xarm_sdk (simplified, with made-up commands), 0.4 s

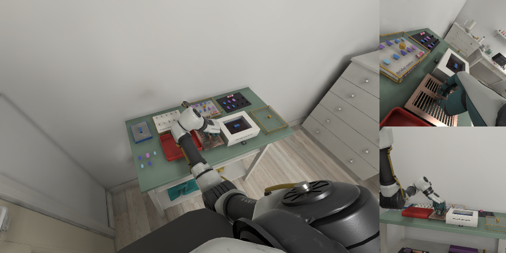R 472 -356 32, 6 -5 -100, -7 -100 5, 5, tips 15 37 123, 24 57 126, 6 56 125, -10 43 56, -22 42 51. Base. Camera 67 -39 691, 57 -30 -77, -45 -89 0
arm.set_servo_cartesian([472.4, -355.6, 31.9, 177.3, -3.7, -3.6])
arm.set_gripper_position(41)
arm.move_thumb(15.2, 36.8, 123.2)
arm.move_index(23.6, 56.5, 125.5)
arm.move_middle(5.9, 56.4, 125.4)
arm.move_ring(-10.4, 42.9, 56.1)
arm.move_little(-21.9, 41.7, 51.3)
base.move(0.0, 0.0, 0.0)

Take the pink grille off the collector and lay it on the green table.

arm.set_servo_cartesian([472.4, -356.1, 23.2, 177.3, -3.9, -3.6])
arm.set_gripper_position(0)
arm.move_thumb(24.4, 87.8, 84.2)
arm.move_index(17.0, 25.6, 107.1)
arm.move_middle(4.0, 26.7, 105.0)
arm.move_ring(-10.5, 43.2, 56.0)
arm.move_little(-21.4, 41.3, 51.6)
